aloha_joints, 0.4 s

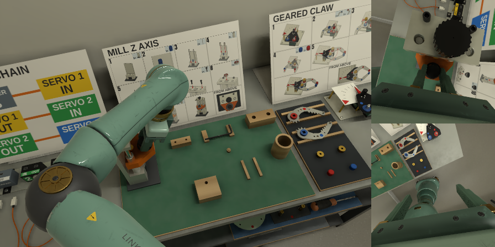R joints 140 42 -103 101 -99 124 -164, 423 -199 426, 0 0 -100, 0 -100 0, 110. L joints 101 57 -105 90 113 -117 -6, 496 450 160, -9 41 -91, 98 20 0, 31. Torso joints 326. Base. Camera 137 304 737, 58 5 -82, -2 -100 -7
[1.758, 0.999, -1.835, 1.565, 1.979, -2.046, -0.100, 0.28, 2.440, 0.724, -1.796, 1.767, -1.733, 2.162, -2.865, 1.00, 0.326, 0.000, 0.000, 0.000]

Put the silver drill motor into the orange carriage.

[1.755, 1.000, -1.834, 1.564, 1.975, -2.042, -0.103, 0.40, 2.440, 0.724, -1.796, 1.767, -1.733, 2.162, -2.866, 1.00, 0.326, 0.000, 0.000, 0.000]
